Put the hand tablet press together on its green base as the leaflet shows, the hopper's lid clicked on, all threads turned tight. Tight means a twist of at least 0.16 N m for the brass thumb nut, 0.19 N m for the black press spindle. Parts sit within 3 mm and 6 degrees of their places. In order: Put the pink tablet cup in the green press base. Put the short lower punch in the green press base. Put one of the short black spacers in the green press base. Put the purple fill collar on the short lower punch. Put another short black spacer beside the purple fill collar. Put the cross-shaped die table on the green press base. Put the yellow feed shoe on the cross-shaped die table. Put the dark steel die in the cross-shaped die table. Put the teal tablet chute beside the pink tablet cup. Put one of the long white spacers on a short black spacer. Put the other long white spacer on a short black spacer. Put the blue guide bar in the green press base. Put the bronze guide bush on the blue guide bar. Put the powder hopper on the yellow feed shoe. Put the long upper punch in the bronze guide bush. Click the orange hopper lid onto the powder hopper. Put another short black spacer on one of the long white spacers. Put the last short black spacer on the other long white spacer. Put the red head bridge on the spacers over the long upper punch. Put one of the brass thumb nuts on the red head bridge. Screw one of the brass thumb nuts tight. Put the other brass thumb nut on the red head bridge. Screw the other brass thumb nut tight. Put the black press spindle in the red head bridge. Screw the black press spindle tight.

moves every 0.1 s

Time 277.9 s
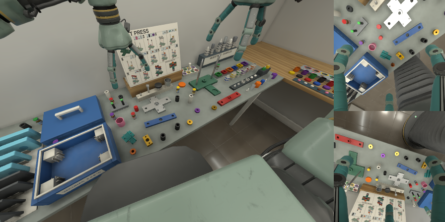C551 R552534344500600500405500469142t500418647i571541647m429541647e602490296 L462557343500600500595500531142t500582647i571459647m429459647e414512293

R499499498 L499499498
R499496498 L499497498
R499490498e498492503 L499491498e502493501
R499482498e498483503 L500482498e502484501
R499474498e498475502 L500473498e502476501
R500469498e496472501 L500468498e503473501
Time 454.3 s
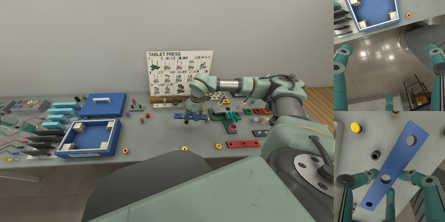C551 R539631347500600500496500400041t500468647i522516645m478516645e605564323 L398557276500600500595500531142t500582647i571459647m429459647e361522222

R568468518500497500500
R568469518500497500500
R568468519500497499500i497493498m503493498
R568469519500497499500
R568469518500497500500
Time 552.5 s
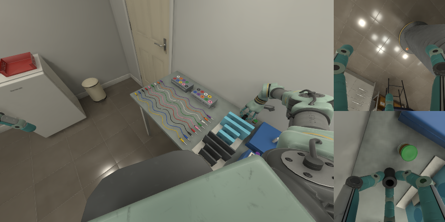C551 R642660367500600500420500440025t500481647i518510647m482511647e619570308 L398557276500600500595500531142t500582647i571459647m429459647e360522223

Rt500504498i495497497m505496497
Rt500508496i491495495m510494495
Rt500509496i490494495m511494495
Rm510494495
hold
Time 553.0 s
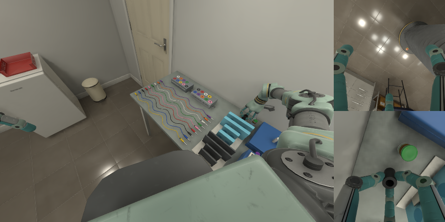C551 R642660367500600500420500440022t500482646i517510646m484510647e619570308 L398557277500600500595500531142t500582647i571459647m429459647e360522222

R498497499
hold
hold
hold
R499490499
R499480499
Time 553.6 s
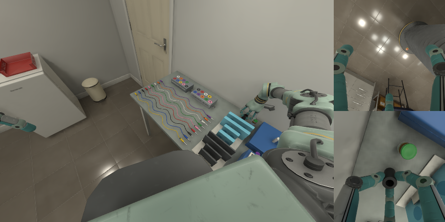C551 R642658367500600500420500440022t500482646i517510646m484510646e619569308 L398557276500600500595500531142t500582647i571459647m429459647e360522222

R496469500
R490462501
R478456505
R468452510
R459449514
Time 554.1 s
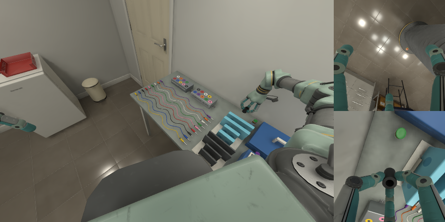C551 R633640371500600500420500440022t500482646i517510646m484510646e624559304 L398557277500600500595500531142t500582647i571459647m429459647e360522223

R455448515e497480508
R453448516500499500500
R452449516
R452450516
R452451517
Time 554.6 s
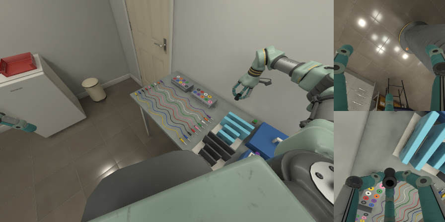C551 R611617379500600500421500439022t500482646i517510646m484510646e622551308 L398557277500600500595500531142t500582647i571459647m429459647e360522223

R452451518
R452452518500499501500
R456457517
R463464515
R473476513
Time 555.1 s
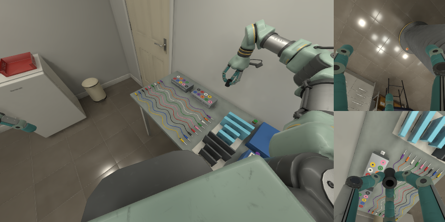C551 R593598386500600500421500439022t500482646i517510646m484510646e612543318 L398557276500600500595500531142t500582647i571459647m429459647e361522222

R482486510
R491494506
hold
R500498499
hold
Ri491494496m509493495
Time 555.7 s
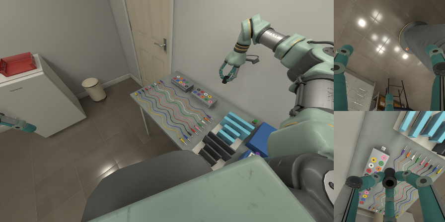C551 R588595390499600500421500439022t500482646i517510646m484510646e608541321 L398557276500600500595500531142t500582647i571459647m429459647e360522222

hold
hold
R500499498
R500500498
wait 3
B499500499
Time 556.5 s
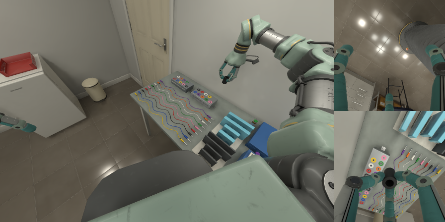C551 R588595389499600500421500439022t500482646i517510646m484510646e608542321 L398557276500600500595500531142t500582647i571459647m429459647e360522222

B493496493
B482489481
R504498497500500500500 B470481468
R509498494 B459476457
B451472450
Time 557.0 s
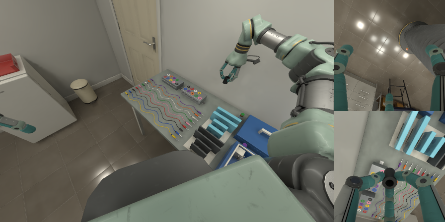C552 R590595388500600499421500439022t500482646i517510646m484510646e612541318 L400557275501600500595500531142t500582647i571459647m429459647e363522220

B448470447
B449470448
B454474452
B463479461
B475485473
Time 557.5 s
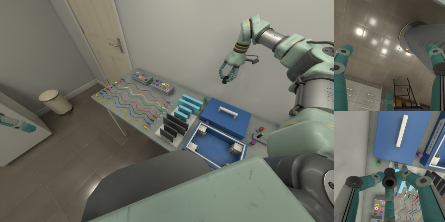C551 R587595390499600500421499439022t500482646i517510646m484510646e605541323 L397556277499600500595501531142t500582647i571459647m429459647e358523223

B487492486
B493494491
B490488486
B480477473
B470468461
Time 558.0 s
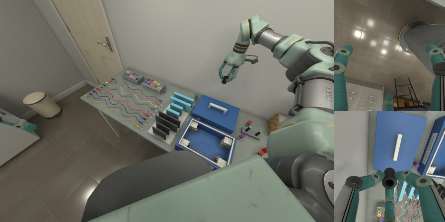C552 R589595389501600499421500438022t500482646i517510646m484510646e612541320 L399558276501600499595499531142t500582647i571459647m429459647e365522221

B462461452
B458457447
B458456447
B462460451
B468467459
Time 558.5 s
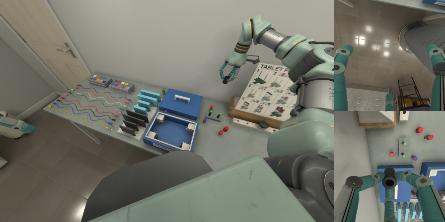C551 R587596389499600500421499439022t500482646i517510646m484510646e605541322 L398556276499600500595501531142t500582647i571459647m429459647e357522223

B477476470
B487486483
B495493491
B495489488
B490477477
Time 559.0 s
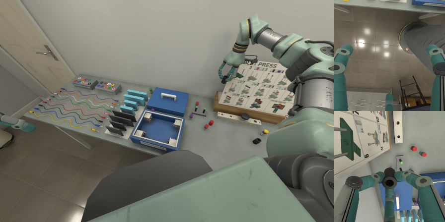C551 R588595390500600500421500438022t500482646i517510646m484510646e608541323 L398558277501600500595500532142t500582647i571459647m429459647e361523223

B483464465
B477454456
B474447450
B473446448
B474449450
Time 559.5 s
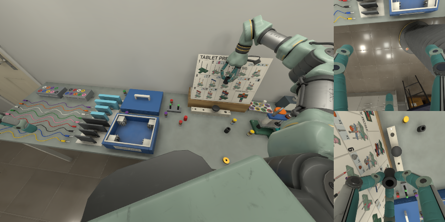C551 R589596389499600500421499439022t500482646i517510646m484510646e607542320 L399556276499600500595501531142t500582647i571459647m429459647e359522222

B478456456
B483466465
B489479477
B495490490
B499492493
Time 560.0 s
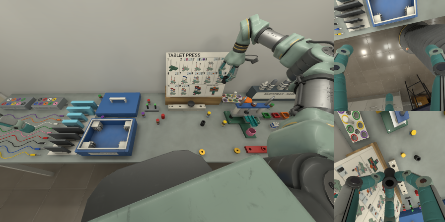C551 R586595390499600500421499439022t500482646i517510646m484510646e605541322 L397557276500600500595500531142t500582647i571459647m429459647e358523222

B498483485
B496470472
B493458463
B491450456
B490446452
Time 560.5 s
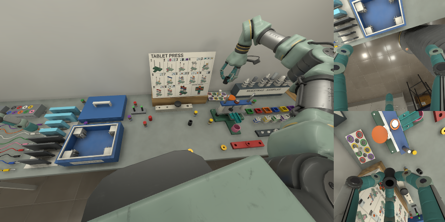C551 R591595389500600500421500439022t500482646i517510646m484510646e611542321 L400557276500600500595500531142t500582647i571459647m429459647e363522223

B490445451
B491449453
B492456459
B494465467
B496476478
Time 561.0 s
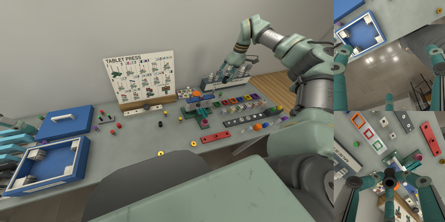C551 R587596389499600500421499439022t500482646i517510646m484510646e606541321 L397557276500600500595500531142t500582647i571459647m429459647e358523221

B498489489
hold
Ri492493496m508493495
hold
hold
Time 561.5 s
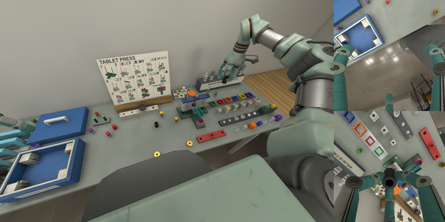C551 R588595390500600500421500438022t500481647i517509646m484509646e608541322 L398557276500600500595500532142t500582647i571459647m429459647e361523222

hold
hold
hold
hold
hold
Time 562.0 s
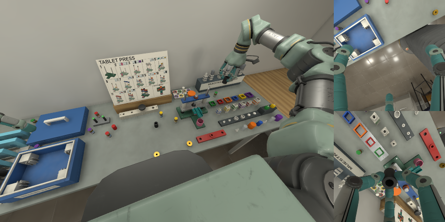C551 R588596389500600500421500439022t500481647i518509646m484509646e607541321 L398557276500600500595500531142t500582647i571459647m429459647e360522222

R491497498
R484497499
R473498499500501500500
R466500500
R463504499500502500500
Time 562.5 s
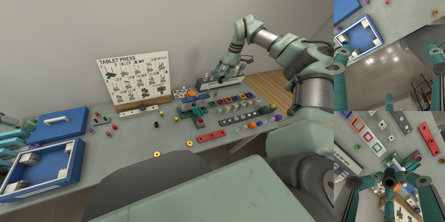C551 R580595390500600500421500439022t500481647i518509646m484509646e605541324 L398557276500600500595500531142t500582647i571459647m429459647e360522222

R465507500
R474511499
R485512499i491495496m507493496
R494508498
hold
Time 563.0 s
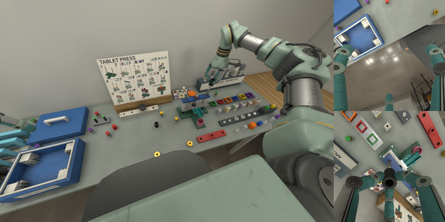C551 R569600390500600500420500440022t500481647i517510646m483509646e601544327 L399557276500600500595500531142t500582647i571459647m429459647e361522222

hold
hold
hold
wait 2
R501498499t500509496i492494496m508494496
hold
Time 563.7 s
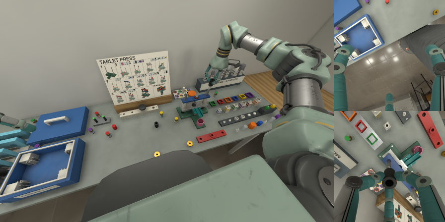C551 R569600390500600500420500440022t500481647i517510646m483509646e601544327 L398557276500600500595500531142t500582647i571459647m429459647e361522222

hold
hold
R500503499501500499500
R499508500
R499510499
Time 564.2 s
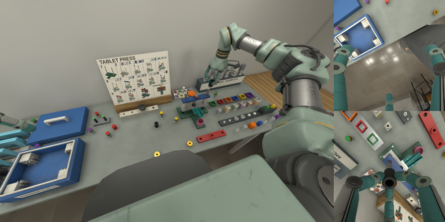C551 R569602390501600500420501440022t500481647i517510646m483509646e601545327 L398557276500600500595500531142t500582647i571459647m429459647e361522222

R499510499
R500509499
R500509499
hold
R500502498m508495497
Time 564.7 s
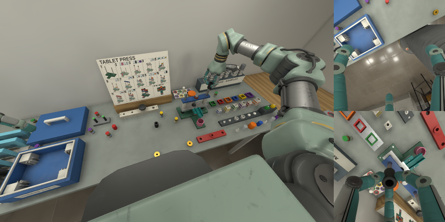C551 R569607390501600500420501440022t500481647i517510646m483509646e601547327 L398557276500600500595500531142t500582647i571459647m429459647e361522222

hold
hold
hold
R501504499
R501511499499500500500
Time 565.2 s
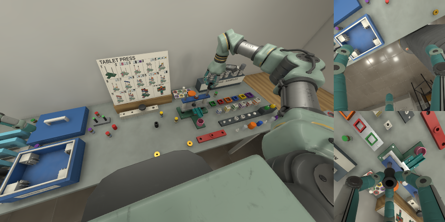C551 R569608390501600500420501440022t500482646i517510646m483510647e601548327 L398557276500600500595500531142t500582647i571459647m429459647e361522222

R501518499
R500522499
R500524499
R500524498
R500520498
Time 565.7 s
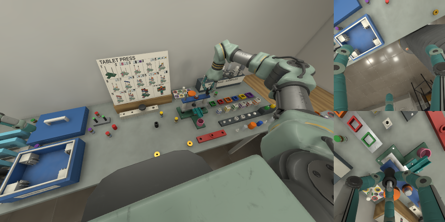C551 R569619390501600499420500440022t500482646i517510646m483510647e600553327 L398557276500600500595500531142t500582647i571459647m429459647e361522222

R500514498
R500507499
R500502499
hold
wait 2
Rt500505498i496497498m505497498
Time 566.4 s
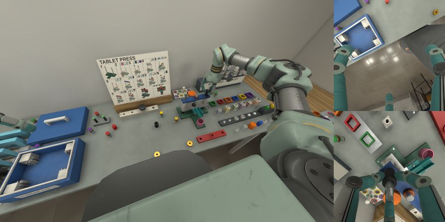C551 R569622391501600499420500440022t500482646i517510646m483510647e600555327 L398557276500600500595500531142t500582647i571459647m429459647e361522222

R501498498500501500500t500501500i499500500m501500500
Rt500498500i501501500m499501500
R500497498500500500500t500497500i502501500m497501500
R500489499t500496500i503501500m497501500
R500478499t500501500i500499500m500499500
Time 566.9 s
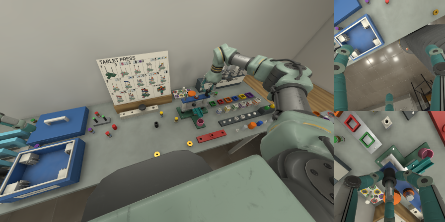C551 R569621390501600499420500441028t500478647i519511646m481511647e600555327 L398557276500600500595500531142t500582647i571459647m429459647e361522222

R500462499t500495500i504502500m495503500
R498451498t500495500
R492447495
R483450491t500497500i503502500
R469460485
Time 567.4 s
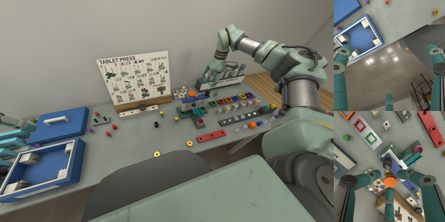C551 R567601389501600500420500441038t500473647i523513646m476514647e600545327 L398557276500600500595500531142t500582647i571459647m429459647e360522222

R456471479
R444486473
R436497470t500499500m499500500
R432509468
R432517468
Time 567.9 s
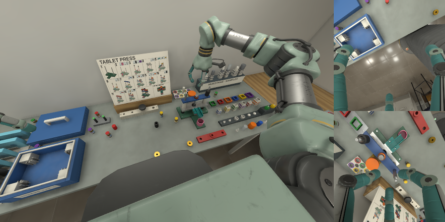C551 R541595378501600500420501441041t500471647i524514647m475514647e593542331 L398557276500600500595500531142t500582647i571459647m429459647e361522222

R435525469
R437530470500500501500
R439535471
R440538472
R443542473
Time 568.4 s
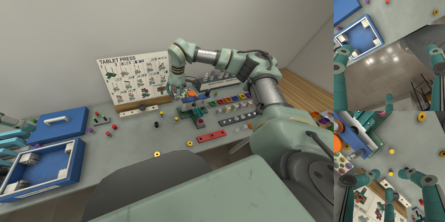C551 R511610364501600500420500441041t500471647i524514647m475514647e576553338 L399557276500600500595500531142t500582647i571459647m429459647e361522222

R446546474
R450551476
R455554478
R465555482
R475551486
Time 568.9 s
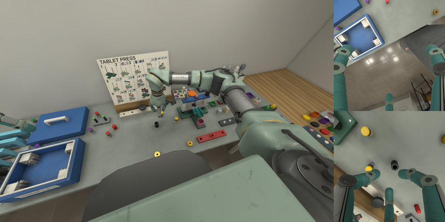C551 R488634354501600499420500441041t500471647i524514647m475514647e556570340 L399557276500600500595500531142t500582647i571459647m429459647e361522222

R487541492
R494529496
R499515499
R501506499
hold
